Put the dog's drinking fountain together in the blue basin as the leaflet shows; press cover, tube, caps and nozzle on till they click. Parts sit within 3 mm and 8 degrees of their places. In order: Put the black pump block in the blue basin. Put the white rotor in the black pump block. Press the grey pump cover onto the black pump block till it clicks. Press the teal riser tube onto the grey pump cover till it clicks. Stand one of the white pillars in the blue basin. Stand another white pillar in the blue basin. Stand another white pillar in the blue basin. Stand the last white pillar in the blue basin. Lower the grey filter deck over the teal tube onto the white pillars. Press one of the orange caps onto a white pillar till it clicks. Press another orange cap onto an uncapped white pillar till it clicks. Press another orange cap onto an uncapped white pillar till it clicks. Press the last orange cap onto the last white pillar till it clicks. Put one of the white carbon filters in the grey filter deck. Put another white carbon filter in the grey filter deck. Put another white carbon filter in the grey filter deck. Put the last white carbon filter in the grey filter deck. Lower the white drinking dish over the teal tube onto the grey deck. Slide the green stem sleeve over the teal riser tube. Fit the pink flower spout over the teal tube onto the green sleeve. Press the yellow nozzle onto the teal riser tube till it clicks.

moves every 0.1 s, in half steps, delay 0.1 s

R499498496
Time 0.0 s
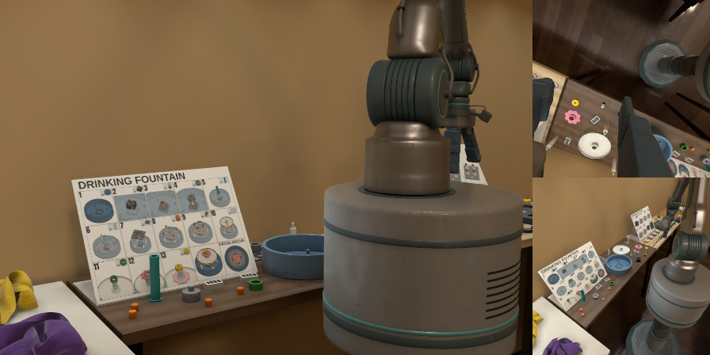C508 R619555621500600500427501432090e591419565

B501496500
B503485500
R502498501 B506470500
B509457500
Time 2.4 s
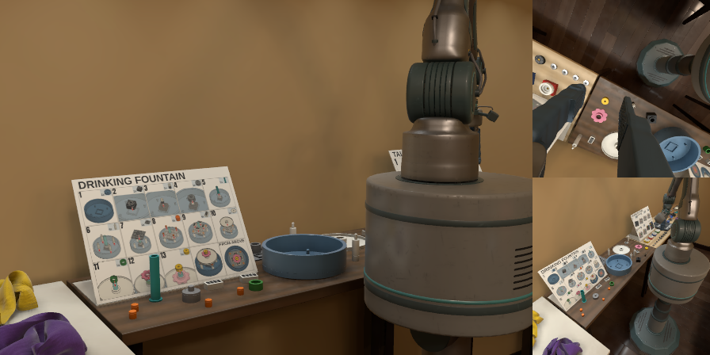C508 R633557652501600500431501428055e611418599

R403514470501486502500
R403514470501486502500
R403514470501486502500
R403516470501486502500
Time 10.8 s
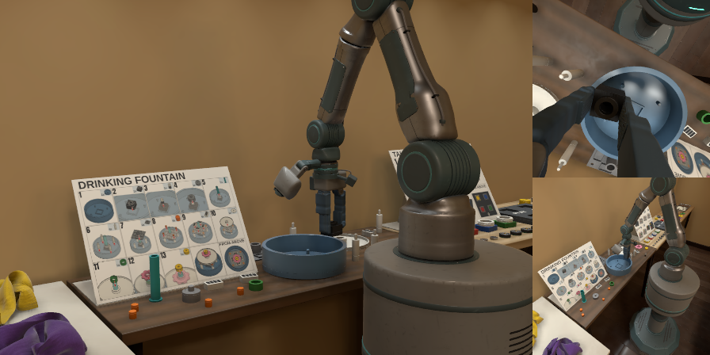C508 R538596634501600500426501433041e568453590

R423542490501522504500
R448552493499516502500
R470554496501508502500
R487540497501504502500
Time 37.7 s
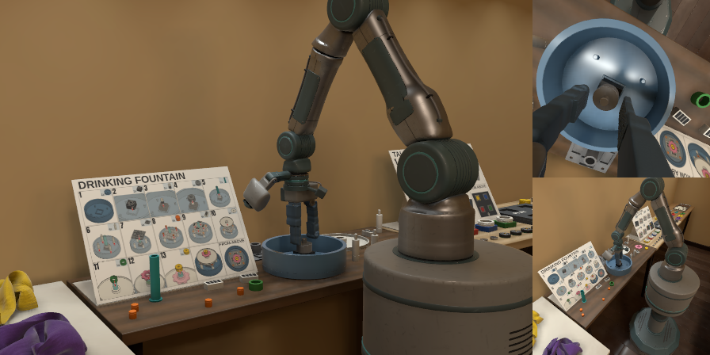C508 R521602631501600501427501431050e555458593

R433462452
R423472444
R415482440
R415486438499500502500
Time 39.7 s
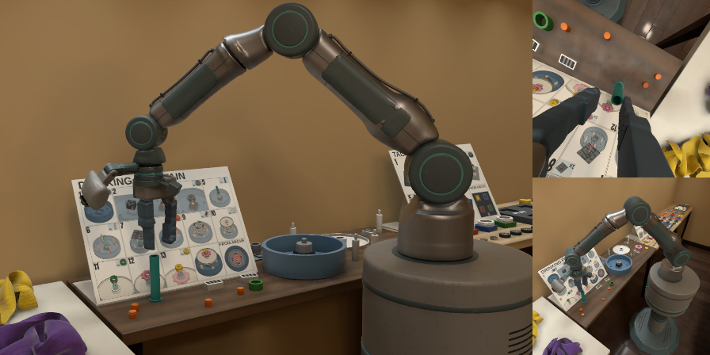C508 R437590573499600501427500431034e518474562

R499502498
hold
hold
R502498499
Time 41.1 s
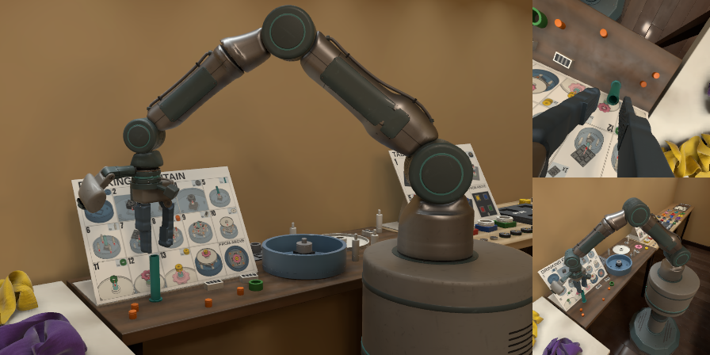C508 R436591572499600501427500431034e517475562

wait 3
R502506501
R502518501
R502530501
R504536501
R504540501
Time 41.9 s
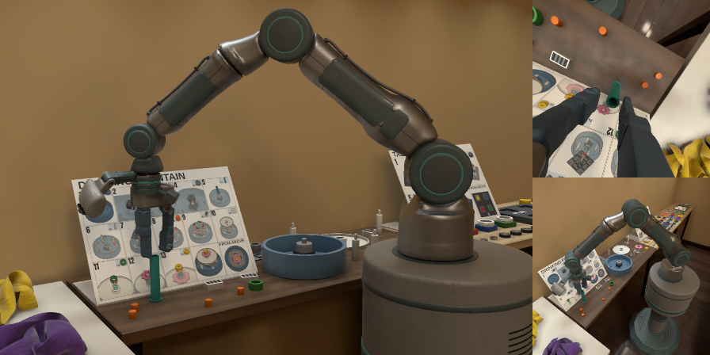C508 R436595572499600501427500431034e515477562

R504536501
R505526503
R505514503
hold
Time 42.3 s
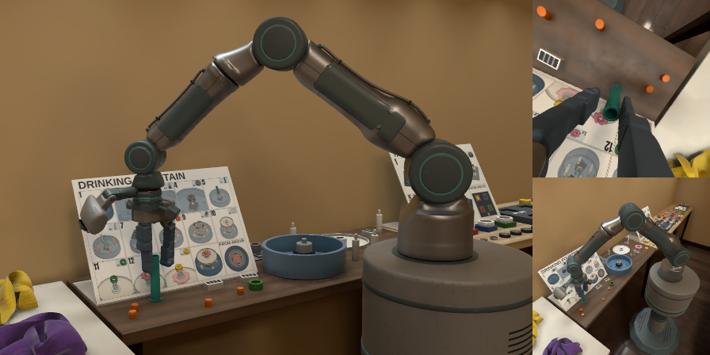C508 R437603573499600500427500431034e512480563

hold
R504498499500500500466
hold
hold
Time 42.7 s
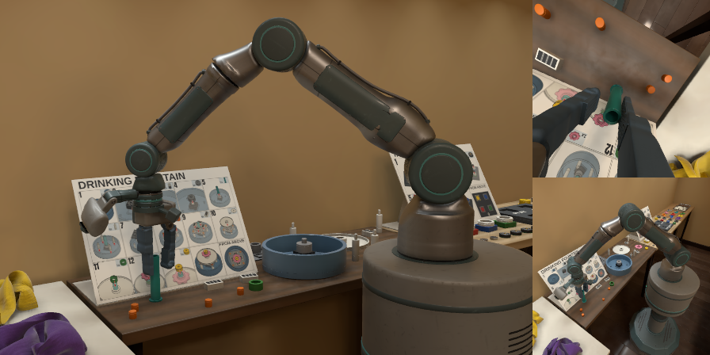C508 R437604573499600501427500431033e512481563

R502496499
hold
hold
hold
R505486503
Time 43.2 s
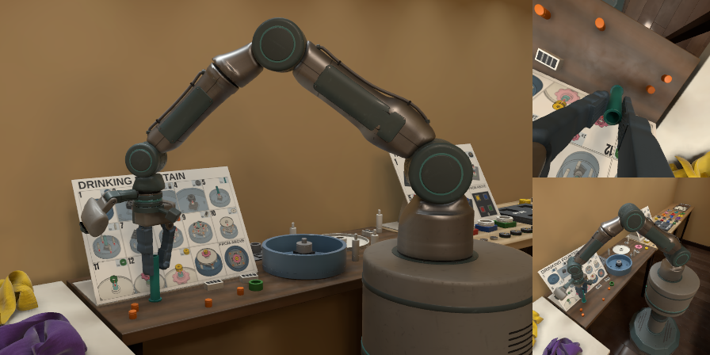C508 R437604573499600500427500431020e512481563

R512474507
R528462517
R546454531
R566454544
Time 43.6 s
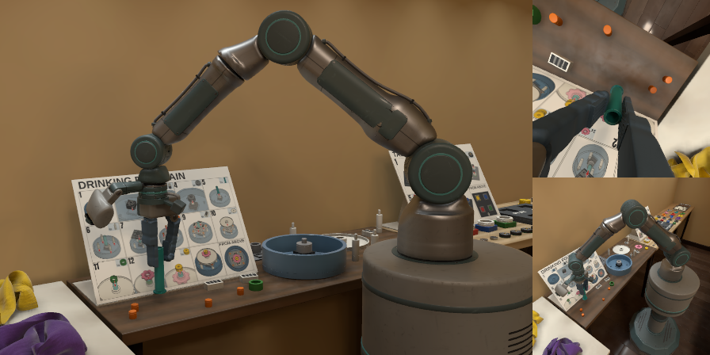C508 R441599575499600501427499431020e515477563

R581458555
R587464559
R589468561
R591472560
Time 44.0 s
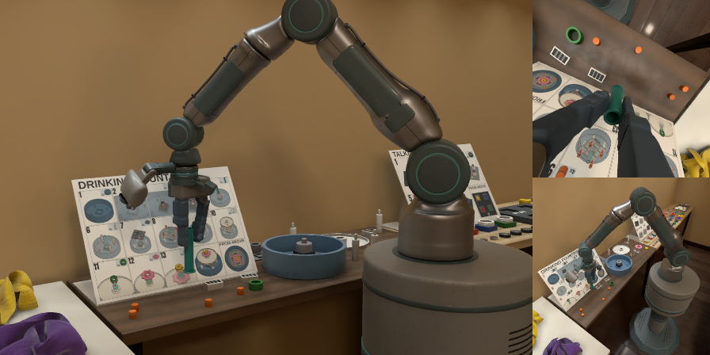C508 R457591587498600500427499431020e527466568

R591474562
R591476562
R591478562
R591480562
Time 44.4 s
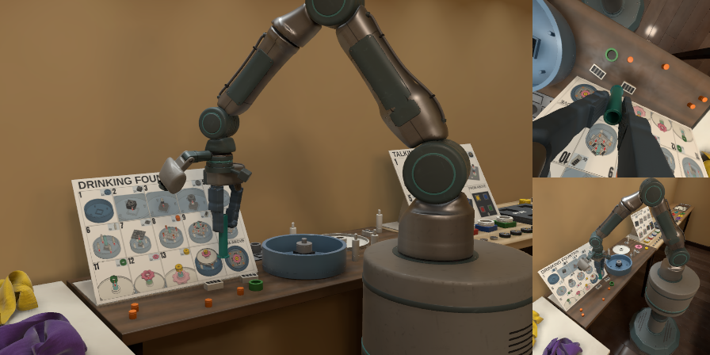C508 R476586600498600500427499431020e540458572

R592480564
R592482564
R591484562
R591484562
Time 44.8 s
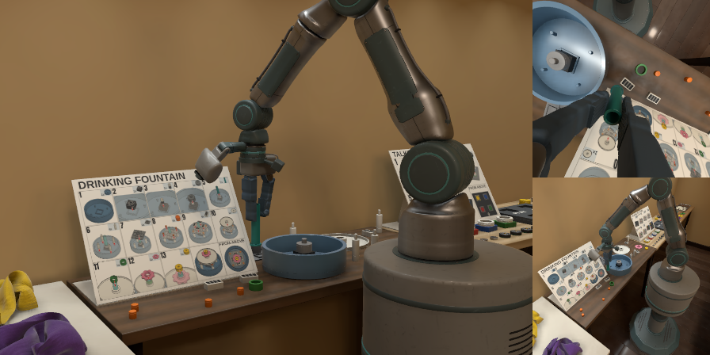C508 R496582614498600500427499431020e553453576

R591486562
R589490561
R584494558
R571502549
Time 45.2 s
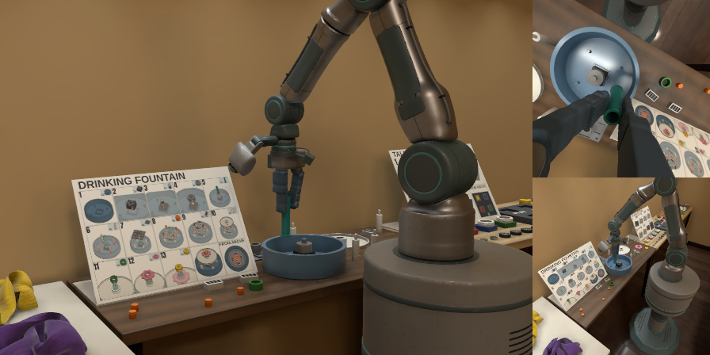C508 R515580627498600500427499431020e563450578

R556510539
R533512524501498498500
R515510510
hold
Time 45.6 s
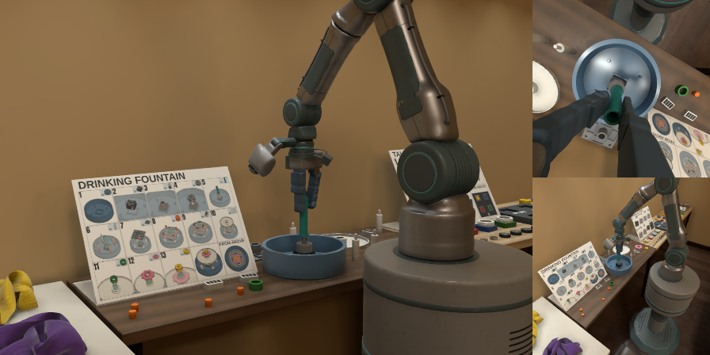C508 R525582634499600500428499431020e567450582

R502500499
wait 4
R499498498
hold
hold
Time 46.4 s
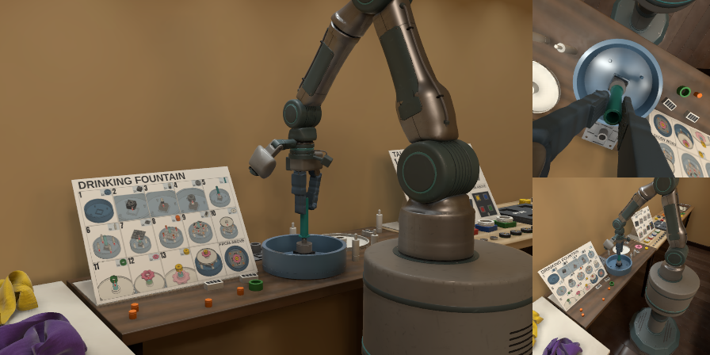C508 R525583634499600501428500431020e566450582

R501498498
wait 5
R501498498
R501500498
R501504498
R501508498
R501508498
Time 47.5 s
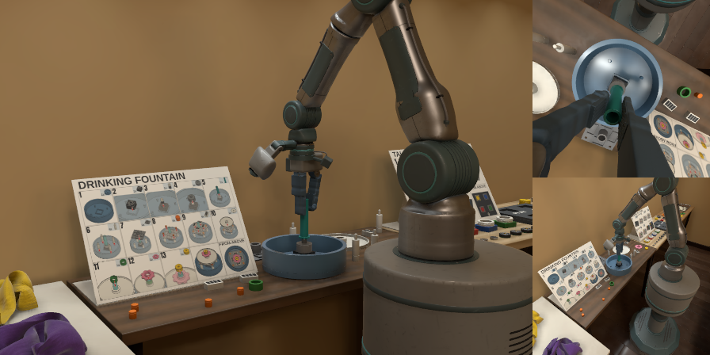C508 R525584634499600501428500431020e566450583

R501508498
R501508498
R501508498
R502508499
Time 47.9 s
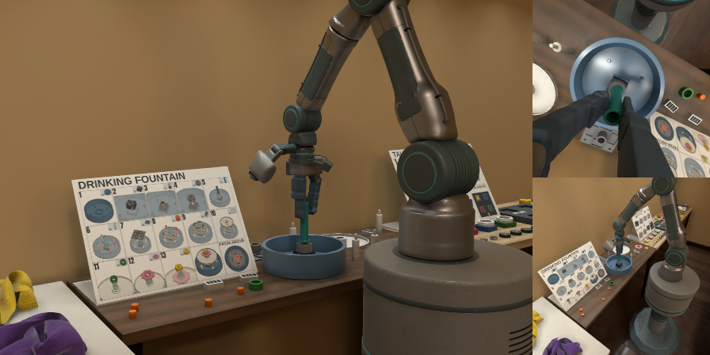C508 R525586634499600501428500431020e565451584

R502508499
R499510498
R499514498
R501518498
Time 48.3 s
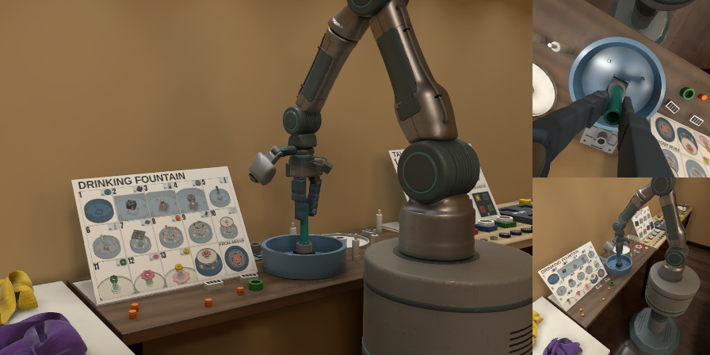C508 R525587634500600501428500431020e564452585

R500498500500500500500
R501498498
hold
hold
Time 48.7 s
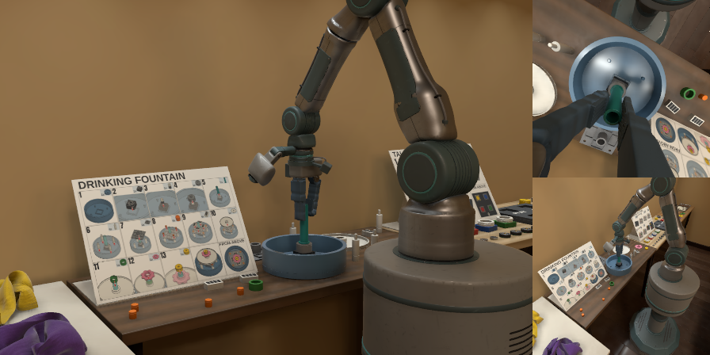C508 R525587634500600501428501431020e564452585

hold
hold
R501498498500500500510
hold
hold
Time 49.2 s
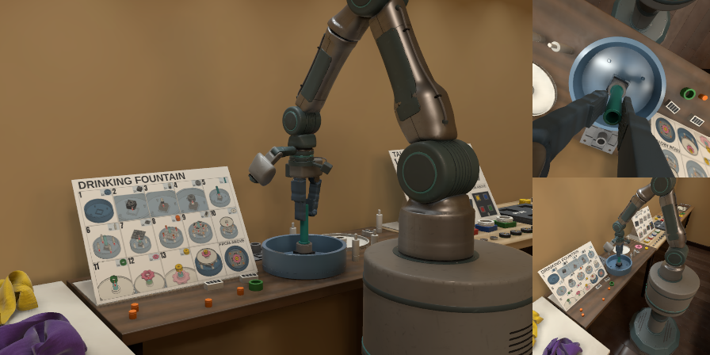C508 R525587634500600501428501431029e564452585

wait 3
R499496498
R499490498498500501503
R499474498
R501460498
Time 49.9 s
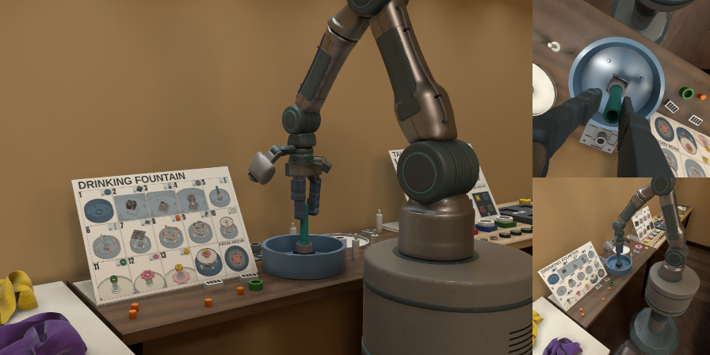C508 R524586634500600500428500431033e564451584

R502446499
R506442500
R519452507
R533468516500498500500
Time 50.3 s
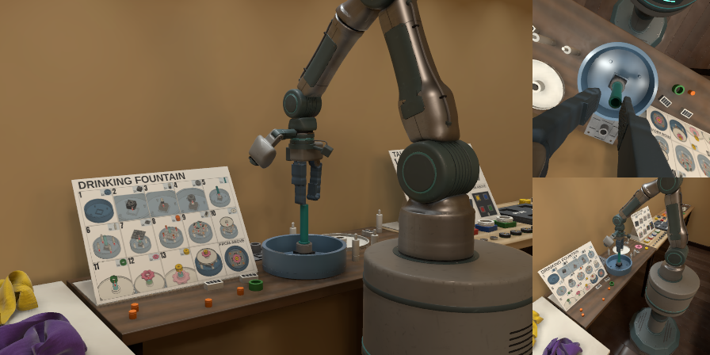C508 R525575634499600500428500431033e569448579

R553488529500496500500
R571506539500494500500
R582520544500494500500
R587530547502494499500
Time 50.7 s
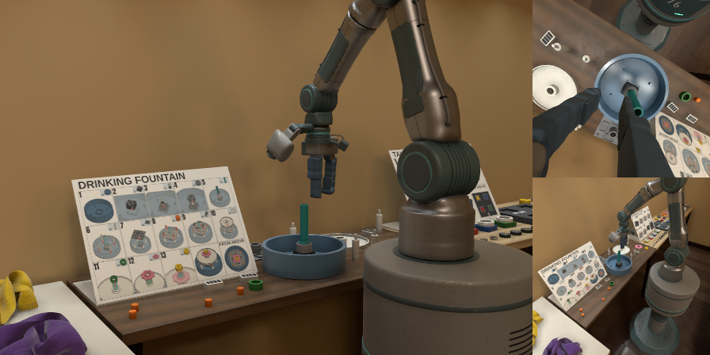C508 R538574641499600500430499428033e574447579

R589536546501494498500
R587540545501494498500
R585542545501494498500
R584544542501494498500
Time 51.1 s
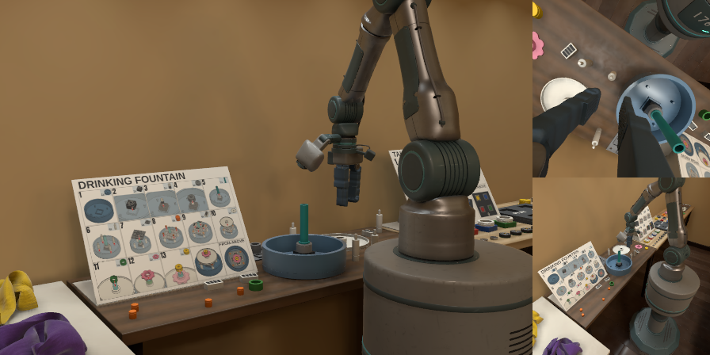C508 R556583651499600500434499425033e578450587

R577546539501494498500
R570548537502496499500
R555546529502496499500
R540542518
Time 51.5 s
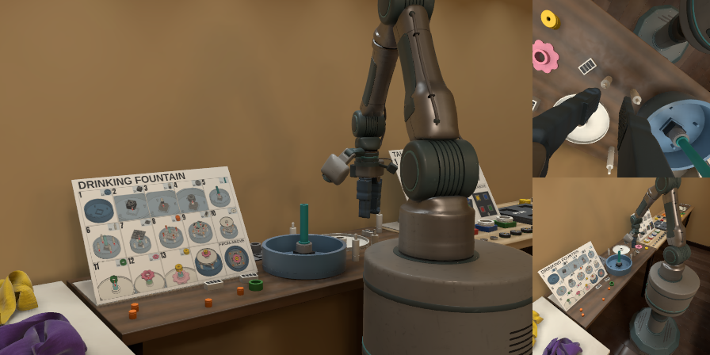C508 R572593660499600500437499423033e582454599

R521530509
R509516504501500498500
R502504499
hold
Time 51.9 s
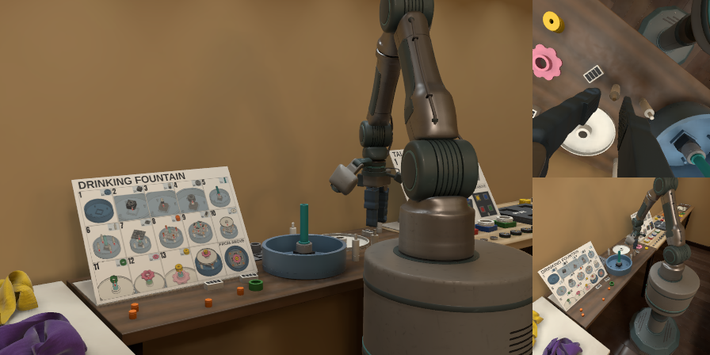C508 R576599662499600500437500422033e584458605

hold
R499498498
hold
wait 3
R501510496
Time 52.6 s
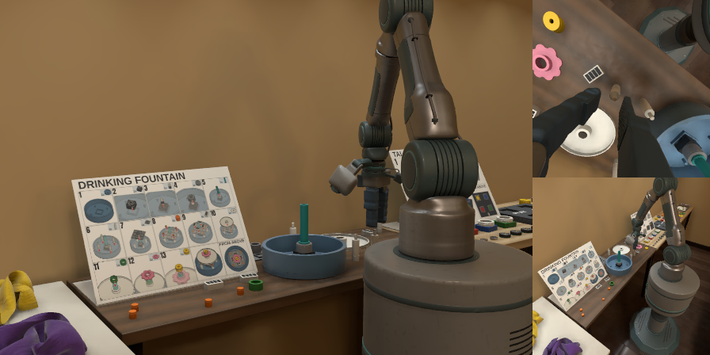C508 R576599662500600500437500422033e584458606

R499522496
R499528498
R499526498
R501526498
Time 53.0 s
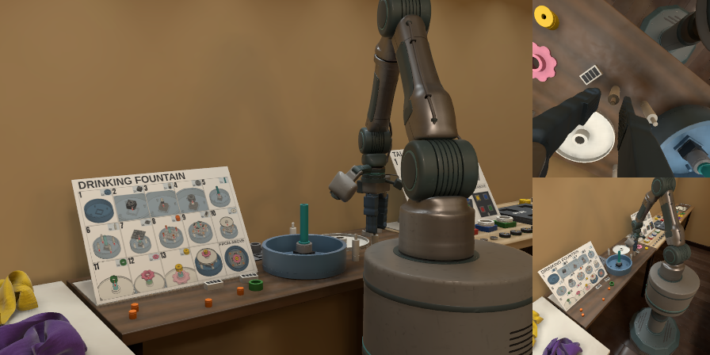C508 R576604662500600500437500422033e583460609

R502524499
R502518501
R502508501
hold
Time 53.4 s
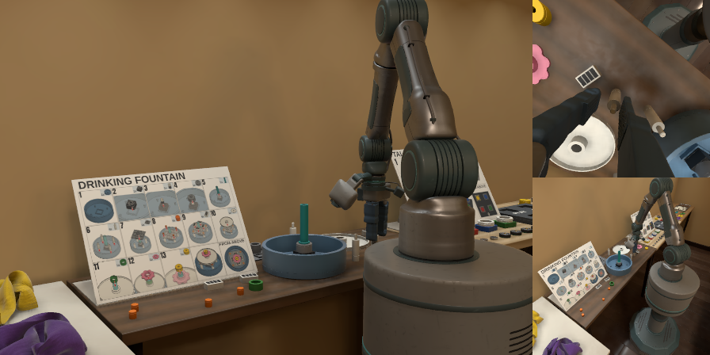C508 R577609663500600500437500422033e583463613

hold
R499498496500500500467
R499498498
hold
hold
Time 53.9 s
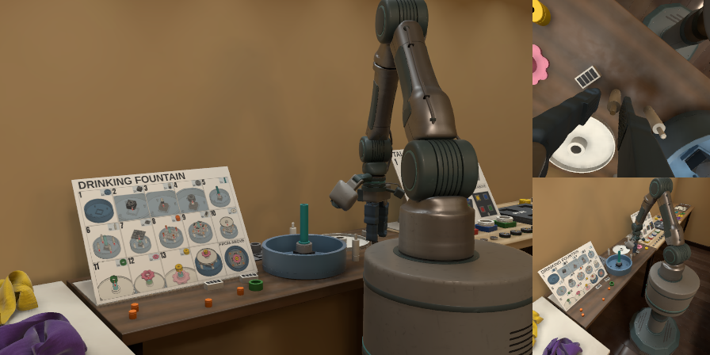C508 R577609663500600500437500422032e583464613

hold
hold
hold
hold
R499486496
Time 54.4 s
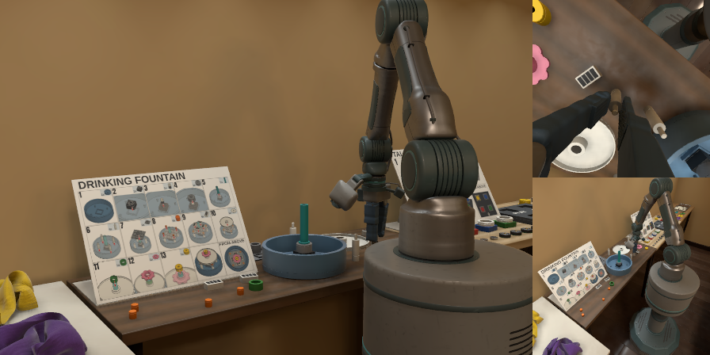C508 R577609663500600500437500422018e583464613

R499474496
R498454494
R494436491
R483424482500498500500
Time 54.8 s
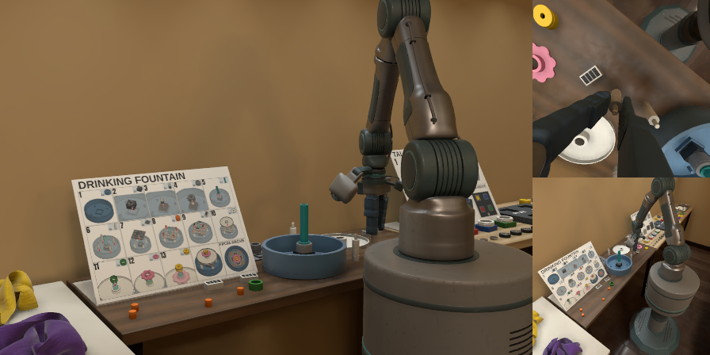C508 R576602662500600500437500422018e583461610

R469422469
R454434454498498501500
R441450441
R432468431497498503500
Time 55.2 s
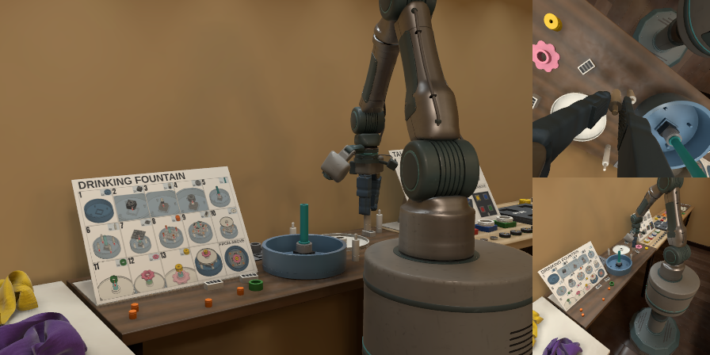C508 R569588655500600500438500421018e582452595

R426484427497498503500
R424502425497498503500
R426514427497498503500
R437530436497498503500
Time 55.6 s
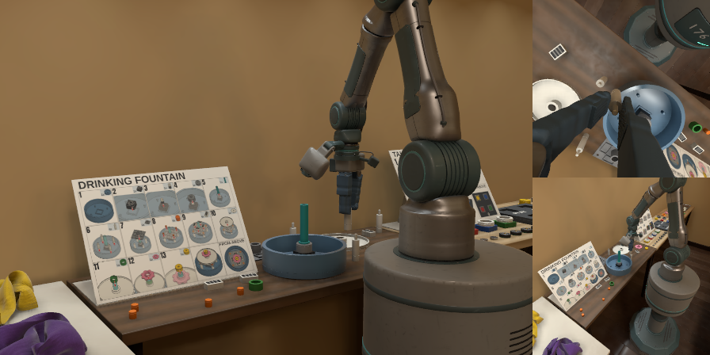C508 R553586640499600499439499420018e578449585

R449542448
R466552466499498502500
R482554480
R494540491
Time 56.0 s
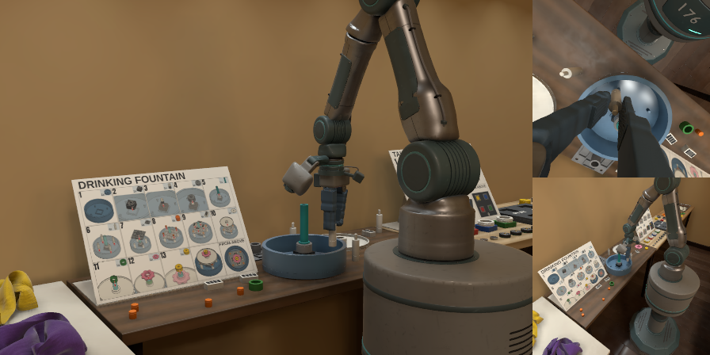C508 R543595631499600498441498420018e571451586

R498520494
R499506496
hold
hold
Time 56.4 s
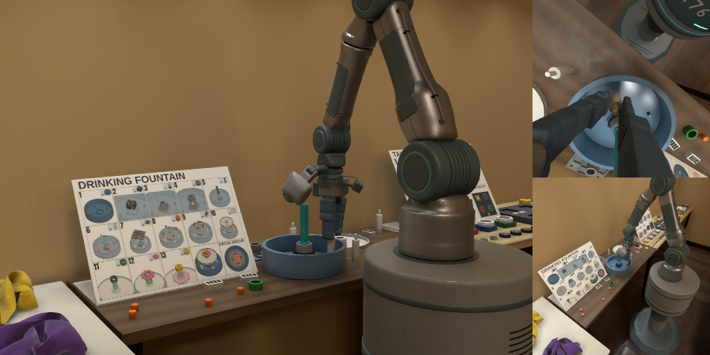C508 R542600630498600498441497420018e568453591

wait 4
R502500499
R502502499
R502504499
R499506498
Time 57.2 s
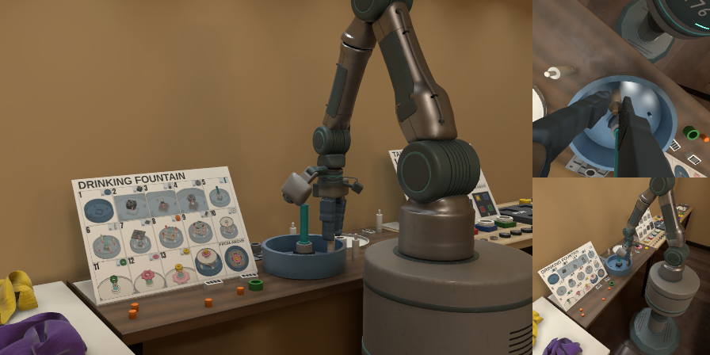C508 R542600630498600498441497420018e568453591

R499508498
R499508498
R501508498
R501508498
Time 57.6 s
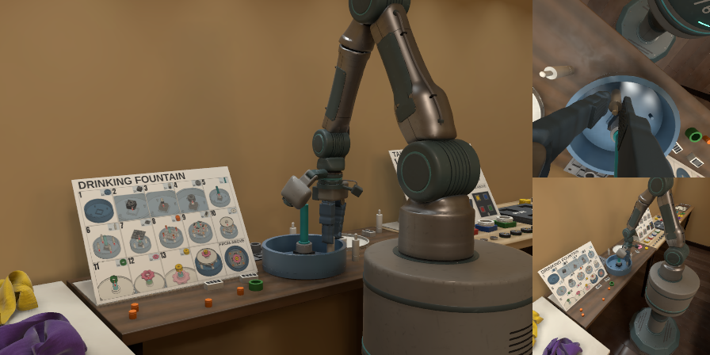C508 R542602630498600498441497420018e567454593

R501508498
R501508498
R499504498
R499500498
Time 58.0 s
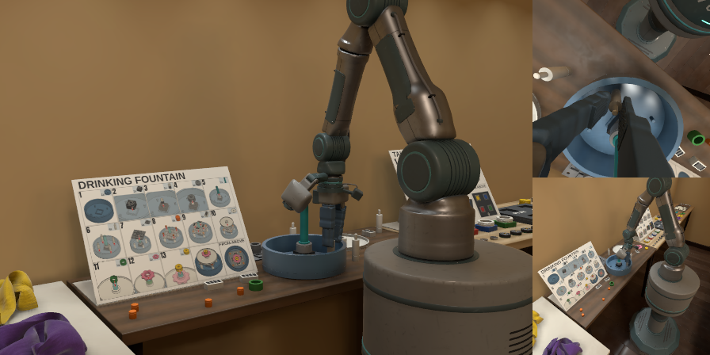C508 R542605630498600498441497420018e566455595

hold
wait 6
R501498498500500500510
R502498499500500500508
hold
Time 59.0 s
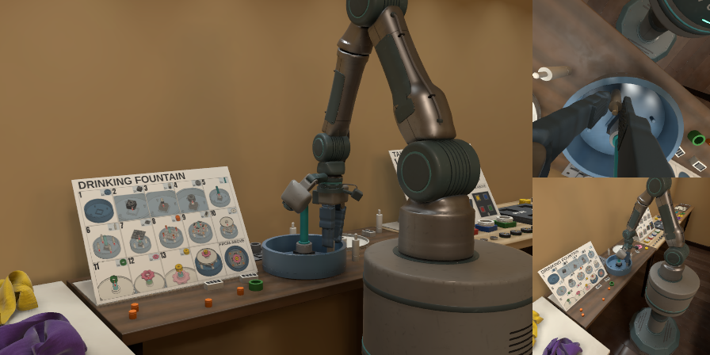C508 R542605630498600498441497420019e565455595

hold
hold
hold
R499494496
R499490496
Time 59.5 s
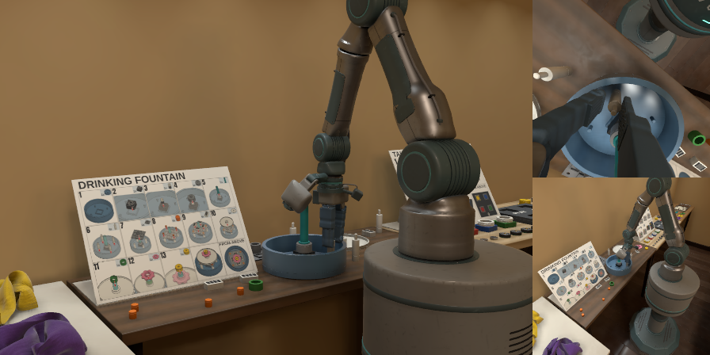C508 R542605630498600498441497420026e565456595

R499476496
R502460499500500500507
R508448506
R516448514500496500500
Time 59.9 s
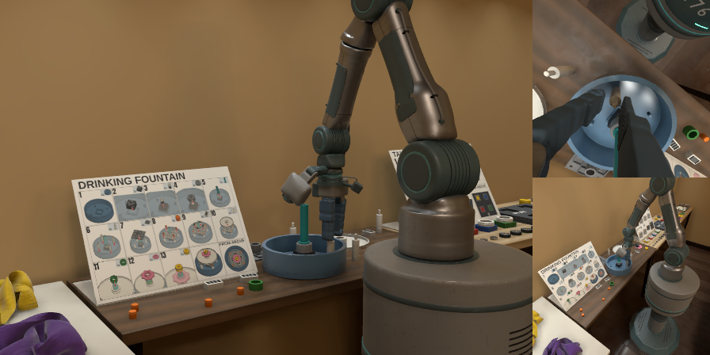C508 R542599630498600498441497420033e568453591

R531462529502494499500
R545480544502492499500
R556500555501490498500
R562514560503488497500
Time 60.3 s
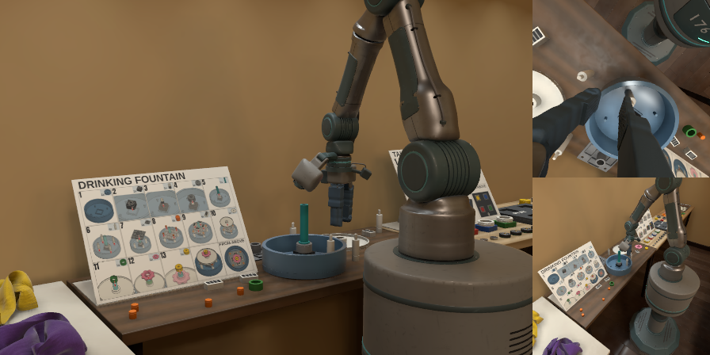C508 R550592638498600499445498417033e574450588

R556522553503488497500
R544524540503492497500
R525520522503496497500
R510514508
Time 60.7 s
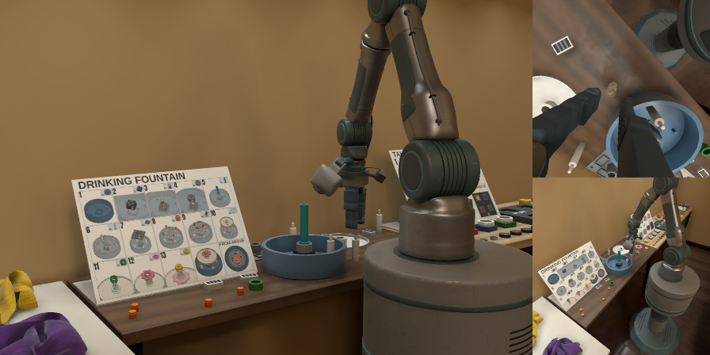C508 R561597648499600500451499413033e577454596

R502506499502498499500
hold
R501498498
hold
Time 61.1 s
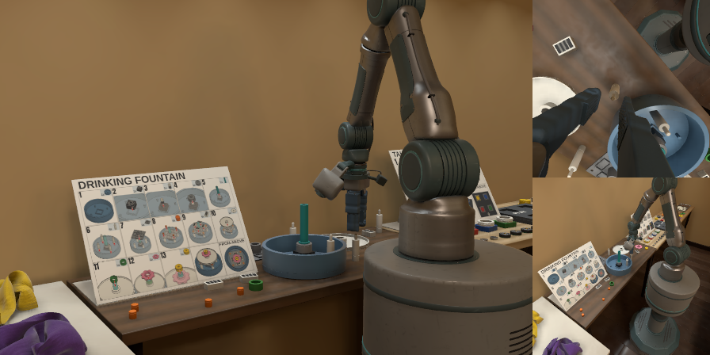C508 R561599649499600501452500412033e577455599

hold
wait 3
R499510498
R499522498
R499528498
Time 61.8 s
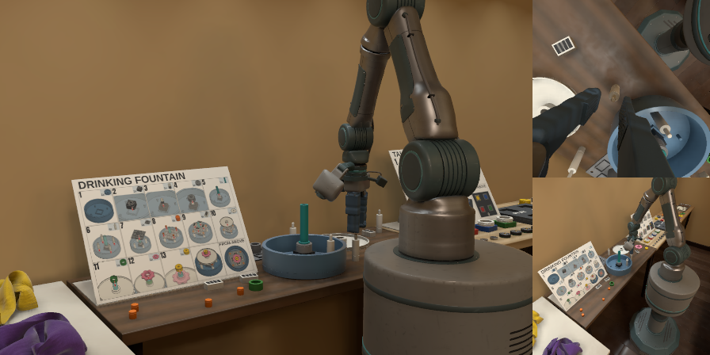C508 R561600649500600501452500412033e576455599

R501528498
R502526499
R502526501
R502518501
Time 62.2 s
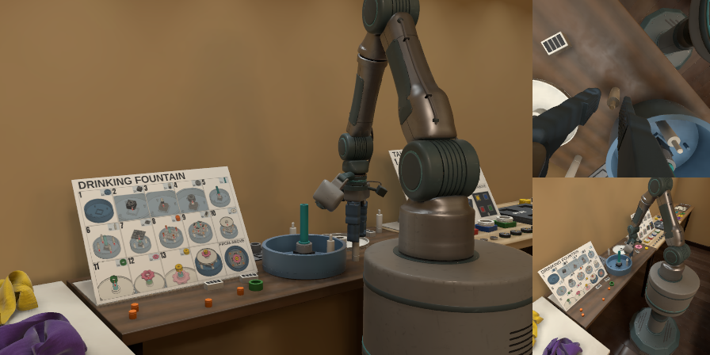C508 R561607649500600500452500412033e575459605

R502510499
hold
hold
R499496498500500500467
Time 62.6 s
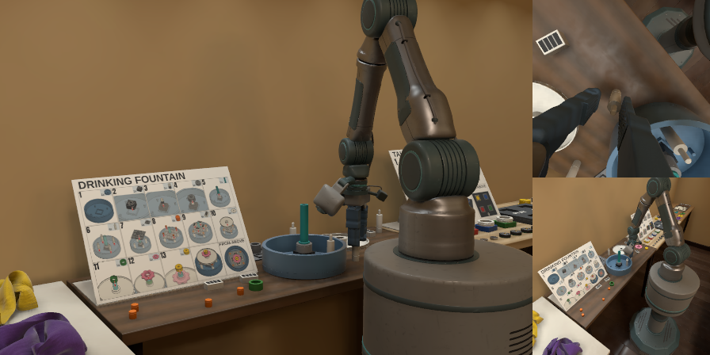C508 R562609650499600501452500412033e574461607

hold
R499498498
hold
hold
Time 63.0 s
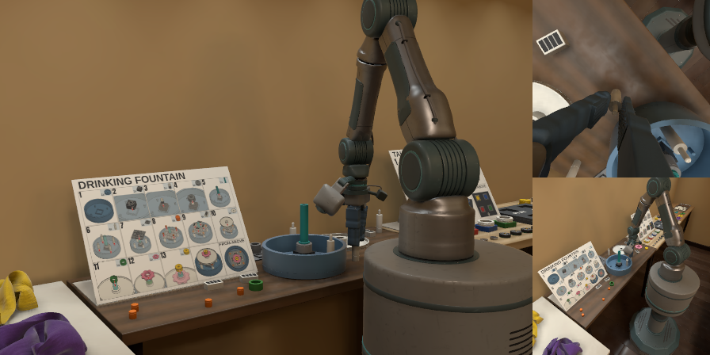C508 R562609650499600500452500412018e574460607

hold
R499488498
R499476498
R499454496
R495438497
